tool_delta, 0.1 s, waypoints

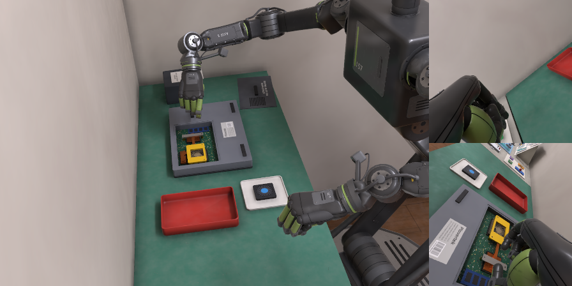R -118 882 1340, -1 100 -7, 0 -7 -100, 13, tips 17 27 107, 17 67 108, 7 43 75, -10 40 66, -22 39 59. L 94 792 744, -42 91 2, 91 42 -2, 0, tips 22 -44 81, 17 -48 125, 6 -44 74, -10 -40 66, -22 -39 60. Base. Camera 1769, -5 60 80, 100 8 0

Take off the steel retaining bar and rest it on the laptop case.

R485519553506502487501t500500500i500500500m500500500r500500500l500500499 L500500500500500500500t500499500i500500500m501501501r500500500l500500500 B500500500
